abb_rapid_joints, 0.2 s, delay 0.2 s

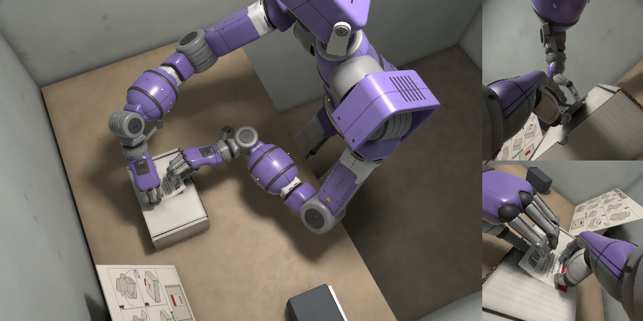R joints 81 17 -57 62 83 -71 -55, 567 -12 895, 0 -1 -100, 8 100 -1, 25, tips 15 27 124, 21 69 125, 4 66 125, -13 67 121. L joints 46 17 -71 105 -57 -75 73, 500 -14 912, 76 13 -63, -65 12 -75, 25, tips 15 -26 124, 21 -66 126, 4 -66 125, -13 -67 122. Torso joints 465. Base. Camera 548 551 2092, -18 -41 -90, -91 41 0
T_ROB_R: MoveAbsJ [81.0,17.1,-57.4,61.7,82.6,-70.9,-54.9], vmax, fine, tool0;
T_ROB_R: g_MoveTo 25.4;
T_ROB_R: Set_thumb [15.2,27.1,124.3];
T_ROB_R: Set_index [21.2,68.7,125.4];
T_ROB_R: Set_middle [3.9,66.3,125.3];
T_ROB_R: Set_ring [-12.8,66.8,121.4];
T_ROB_L: MoveAbsJ [45.9,17.5,-71.4,104.9,-56.9,-75.3,73.4], vmax, fine, tool0;
T_ROB_L: g_MoveTo 24.9;
T_ROB_L: Set_thumb [14.9,-26.3,124.4];
T_ROB_L: Set_index [21.1,-66.5,125.5];
T_ROB_L: Set_middle [4.3,-66.1,125.5];
T_ROB_L: Set_ring [-12.5,-67.3,122.0];
Set_torso [465.3];
Set_base [0.0,0.0,0.0];

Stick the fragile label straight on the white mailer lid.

T_ROB_R: MoveAbsJ [80.8,16.9,-57.6,61.1,82.5,-70.9,-55.1], vmax, fine, tool0;
T_ROB_R: g_MoveTo 24.2;
T_ROB_R: Set_thumb [14.2,28.1,124.2];
T_ROB_R: Set_index [21.2,67.1,125.9];
T_ROB_R: Set_middle [3.7,67.5,126.2];
T_ROB_L: MoveAbsJ [45.2,17.6,-71.7,105.7,-57.5,-75.8,73.1], vmax, fine, tool0;
T_ROB_L: g_MoveTo 24.3;
T_ROB_L: Set_thumb [14.8,-27.2,124.2];
T_ROB_L: Set_index [21.3,-65.7,125.5];
T_ROB_L: Set_ring [-12.5,-67.2,122.0];
Set_base [-0.1,0.0,0.0];
